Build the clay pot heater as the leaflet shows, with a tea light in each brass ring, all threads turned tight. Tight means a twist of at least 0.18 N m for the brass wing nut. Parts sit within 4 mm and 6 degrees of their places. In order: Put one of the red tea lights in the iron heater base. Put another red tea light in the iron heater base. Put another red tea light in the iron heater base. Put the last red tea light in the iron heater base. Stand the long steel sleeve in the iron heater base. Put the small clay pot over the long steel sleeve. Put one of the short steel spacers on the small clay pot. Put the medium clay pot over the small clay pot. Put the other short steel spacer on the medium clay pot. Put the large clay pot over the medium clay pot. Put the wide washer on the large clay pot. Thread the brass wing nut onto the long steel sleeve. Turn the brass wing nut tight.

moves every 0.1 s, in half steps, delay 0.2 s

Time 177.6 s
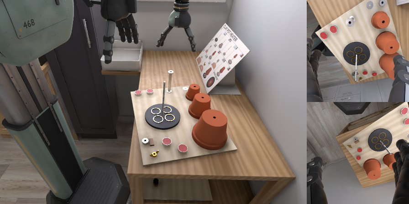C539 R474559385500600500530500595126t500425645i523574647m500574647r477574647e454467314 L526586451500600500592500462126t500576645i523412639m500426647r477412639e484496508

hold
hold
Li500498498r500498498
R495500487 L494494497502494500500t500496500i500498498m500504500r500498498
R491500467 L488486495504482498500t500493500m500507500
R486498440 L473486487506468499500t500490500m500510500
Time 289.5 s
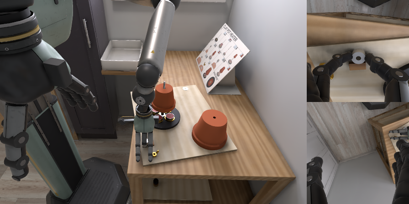C539 R459559302500600500530500595126t500425645i523574647m500574647r477574647e398477261 L491654371500600497499503600020t500521645i523410639m500484646r477411639e508535428

L499446506i500507504r500506504
L499422512i500507504r500507504
L498402524i500506503r500507503e511430529
Re504500500 L500392538e510418543
L505390551
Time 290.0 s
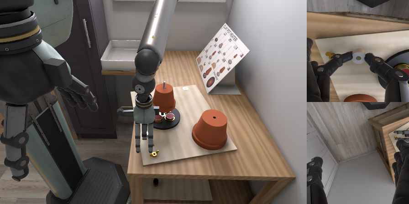C539 R459559302500600501530499595126t500425645i523574647m500574647r477574647e398477261 L491638374500600497499503600019t500521644i523419644m500484646r477420644e511523434

L510392561
L517400570502500502500
L527408575e487434591
L539416576e480440599
L552426582e474452604
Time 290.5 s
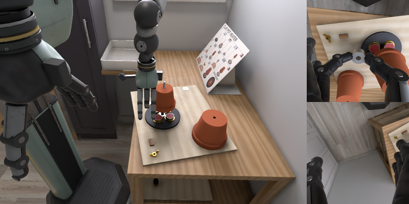C539 R459559302500600500530499595126t500425645i523574647m500574647r477574647e398477261 L495610390500600497500503600019t500521644i523421645m500484646r477423645e510503455

L559444576e471466588
L566464567
L560486548
L543506530
L525512515
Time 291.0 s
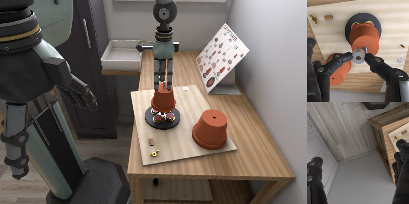C539 R459559303500600500530500595126t500425645i523574647m500574647r477574647e398477261 L511598409500600497500503600019t500521644i523421645m500484646r477423645e503496477

L510508505
L500502502
hold
hold
L496498502
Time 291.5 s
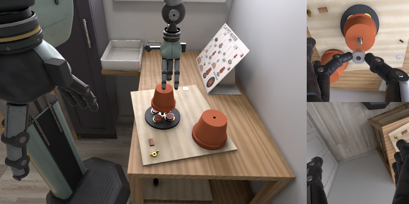C539 R459559302500600500530500595126t500425645i523574647m500574647r477574647e398477261 L514600410500600498500502600019t500521644i523421645m500484646r477423645e503497479

L492500501
L488502501
L488504503
L488504503
L488504503
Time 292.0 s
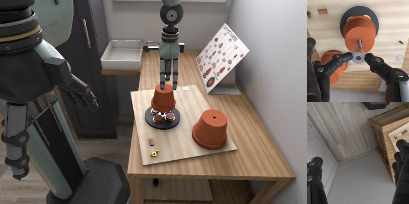C539 R459559302500600500530500595126t500425645i523574647m500574647r477574647e398477261 L513601410500600498499502600019t500521644i523421645m500484646r477423645e503498479

L490504501
L492506501i500501501m500508498
L494506501
L496508502
L498508502
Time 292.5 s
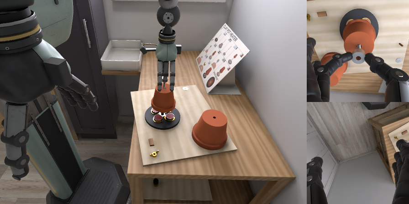C539 R459559303500600500530500595126t500425645i523574647m500574647r477574647e398477261 L511602411500600498499502600020t500521644i523421645m500483647r477423645e504499479

L498508502
L498508500
L498508500
L498508502
L498508502
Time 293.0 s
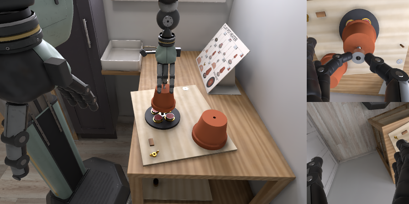C539 R459559303500600500530500595126t500425645i523574647m500574647r477574647e398477261 L511605411500600498499502600020t500521644i523422646m500483647r477423645e504500478

L498508502
L498508502
L498510502
L498510502
L498508502
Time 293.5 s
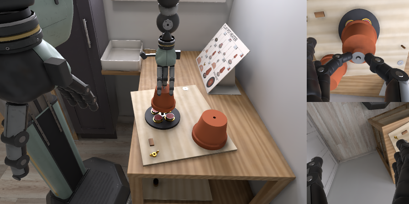C539 R459559303500600500530500595126t500425645i523574647m500574647r477574647e398477261 L511608411500600498499502600020t500521644i523422646m500483647r477423645e505502478

L498508500
L498508500
L498508502
L498508502
L498510502
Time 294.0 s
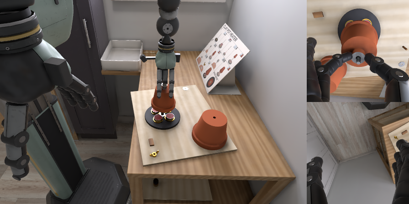C539 R459559303500600500530500595126t500425645i523574647m500574647r477574647e398477261 L511611411500600498500502600020t500521644i523422646m500483647r477423645e505504477

L498508502e503500494
hold
L498498502
hold
hold
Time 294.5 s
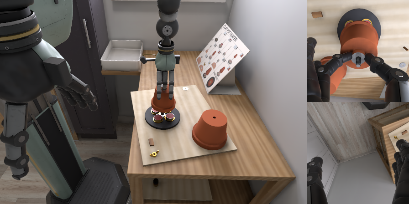C539 R459559303500600500530500595126t500425645i523574647m500574647r477574647e399477261 L511612411500600498500502600019t500521644i523422646m500483647r477423645e506504477

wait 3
Lt500496499m500506498
L498498502t500499500m500501500
Lt500501500m500499500
hold
Lt500501500m500499500
L498496500t500501500
L498482500t500504500i500498499m500496500r500498499
L498466502t500507500i500489494m500492500r500489495
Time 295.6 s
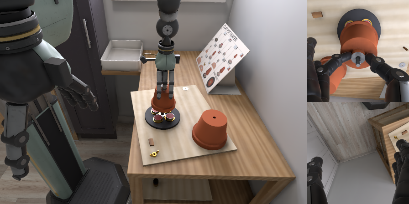C539 R459559303500600500530500595126t500425645i523574647m500574647r477574647e399477261 L511612411500600498499502600023t500522645i523422646m500481647r477423645e506504477

L498454502i500483490r500483491
L498452502t500504500i500483489r500486492
L500470502t500501500i500486490r500487491
L498490502i500491493r500490492
Li500494495r500492494
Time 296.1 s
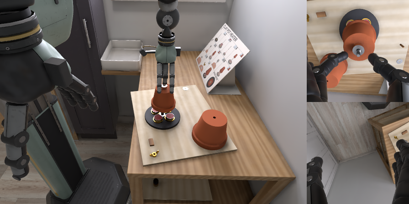C539 R459559303500600500530500595126t500425645i523574647m500574647r477574647e398477261 L511602411500600497500503600037t500528645i523406636m500474647r477408637e504499479

Lr500495496
hold
Lt500507503i500503503m500493502r500504503
Lt500522505i500512509m500478504r500512509
Lt500537503i500517512m500465502r500516511
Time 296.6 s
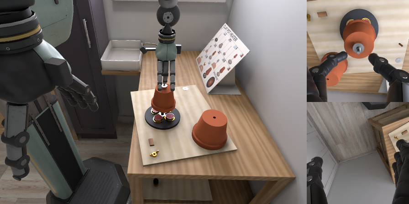C539 R459559302500600500530500595126t500425645i523574647m500574647r477574647e399477261 L511602411500600498499502600037t500529645i523398630m500473647r477399630e504499479

Lt500537499i500523513m500464498r500519510
Lt500530495i500518509m500475496r500511505
Lt500519495m500484496
Lr500504501
hold
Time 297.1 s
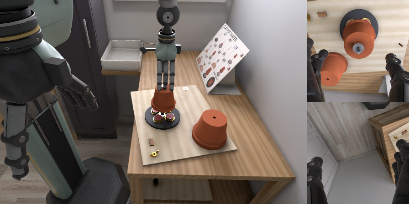C539 R459559303500600500530500595126t500425645i523574647m500574647r477574647e399477261 L511602411500600498499502600119t500569647i523423645m500432648r477423646e504499479

L500498500t500500499i500503501m500501500r500504501
L513490493t500495500i500506500m500505500r500506500
L532484483r500505500
L555488469500492500500t500495500i500504500m500504500r500504500
L575500457500484500500t500498500i500499500m500499500r500499500
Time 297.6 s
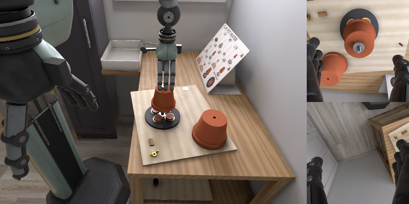C539 R459559303500600500530500595126t500425645i523574647m500574647r477574647e399477261 L513600410500600498499502600124t500572645i523430647m500430647r477430647e504498477

L588514448500480500500t500497501i500502500m500501500r500502500
L592524445500476498500t500501500i500501500r500501500e522520418
L592532445500472498500i500501500m500500499r500501500e519524409
L588536446502472498500t500496501i500501501m500501501r500501501
L584542446500470498500t500500499i500501500m500501500r500501500
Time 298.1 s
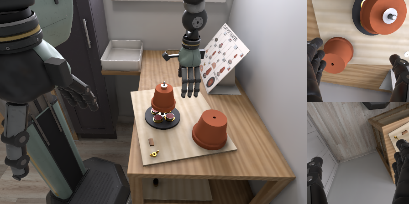C539 R459559302500600500530500595126t500425645i523574647m500574647r477574647e398477261 L535604397500600498482502598118t500569646i523433647m500433647r477432647e509502458

L582546448500470498500t500499500i500501500r500501500
L571550455500472498500t500497501i500502500m500503500r500502500
L556548463500476498500t500500499i500500499m500500499r500500499
L534544479500482498500t500499500i500500499m500499500
L515534491500488498500t500496500i500502500m500501500r500501500
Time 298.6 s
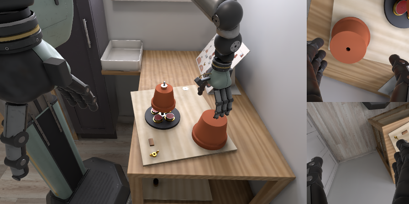C539 R459559302500600500530500595126t500425645i523574647m500574647r477574647e398477261 L557616383499600499456500590114t500567646i523434647m500435647r477434647e510516433

L504518500t500501500i500499500m500499500r500499500
Li500499500r500500501
Li500499500m500499500r500499500
hold
L498500502r500501500
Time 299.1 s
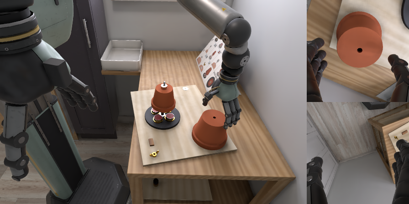C539 R459559302500600500530500595126t500425645i523574647m500574647r477574647e398477261 L560622381499600500450500587115t500567645i523434647m500434647r477433647e510521428

L496504502
L496508504
L495510506
L495510506
L496508504
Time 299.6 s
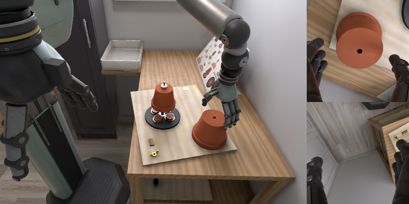C539 R459559302500600500530499595126t500425645i523574647m500574647r477574647e398477261 L560624381500600500450500587117t500568645i523434647m500433647r477434647e510522428

L498508504500498498500
L498510502
L496510502
L496508504
L498508504
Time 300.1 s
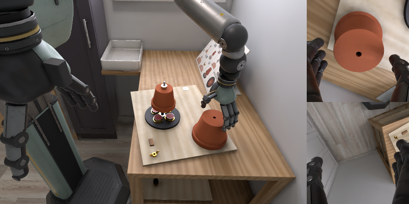C539 R459559302500600500530500595126t500425645i523574647m500574647r477574647e398477261 L560627381500600500449500586117t500568645i523434647m500433647r477434647e509524428

L498510504
L496510504
L498510504
L498508504
L498508504
